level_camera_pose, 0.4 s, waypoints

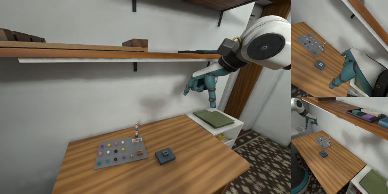R 203 153 354, 0 100 0, -47 0 88, 72, tips 15 -12 123, 16 105 124, 6 44 74, -10 40 66, -21 39 60. Base. Camera 627, 1 40 92, 100 -3 0
R551538339500600500453500588072t500500500i500500500m500500500r500500500l500500500 B500500500

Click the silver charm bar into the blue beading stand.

R546560367491599506452490587072
